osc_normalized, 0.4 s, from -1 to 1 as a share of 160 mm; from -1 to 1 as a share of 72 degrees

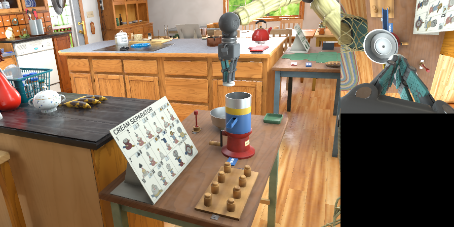R 641 -86 336, 1 0 -100, 98 -22 1, 7. Base. Camera 206 1205 668, 47 -82 -34, -88 -48 -7

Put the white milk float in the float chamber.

[-0.286, 0.184, -0.217, -0.002, 0.004, 0.000, 1.00, 0.000, 0.000, 0.000]
